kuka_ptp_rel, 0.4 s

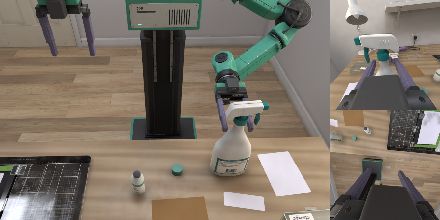R joints 111 56 -83 86 -79 115 -147, 420 -225 357, 0 0 -100, 0 -100 0, 80. L joints 47 68 -93 122 -41 -62 114, 523 181 189, 99 0 -17, 0 -100 0, 54. Torso joints 726. Camera 1000 -20 703, -73 2 -69, 3 100 0

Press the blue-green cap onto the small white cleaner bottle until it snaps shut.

R: PTP_REL {A1 -0.01, A2 -0.03, A3 -0.02, A4 -0.09, A5 -0.02, A6 0.00, A7 -0.06}
L: PTP_REL {A1 -5.23, A2 6.09, A3 -2.01, A4 10.50, A5 -5.20, A6 -5.22, A7 -0.56}
